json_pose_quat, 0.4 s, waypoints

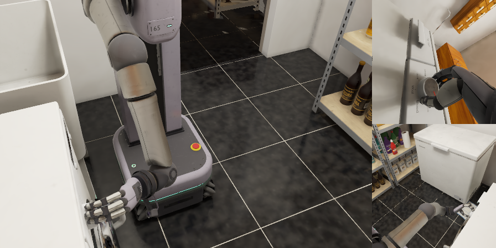R 605 -320 778, 1 -100 -3, 75 -1 66, 42, tips 12 12 104, 17 67 105, 3 66 105, -10 60 102. Camera 1007 -278 1366, -67 27 -69, 38 93 0
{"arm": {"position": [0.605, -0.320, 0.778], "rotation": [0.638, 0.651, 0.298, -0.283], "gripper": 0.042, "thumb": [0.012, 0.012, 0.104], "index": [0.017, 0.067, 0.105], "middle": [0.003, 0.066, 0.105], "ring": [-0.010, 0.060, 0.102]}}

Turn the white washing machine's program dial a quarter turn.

{"arm": {"position": [0.605, -0.320, 0.779], "rotation": [0.676, 0.686, 0.199, -0.182], "gripper": 0.027, "thumb": [0.017, 0.052, 0.090], "index": [0.017, 0.042, 0.098], "middle": [0.004, 0.051, 0.101], "ring": [-0.010, 0.061, 0.102]}}
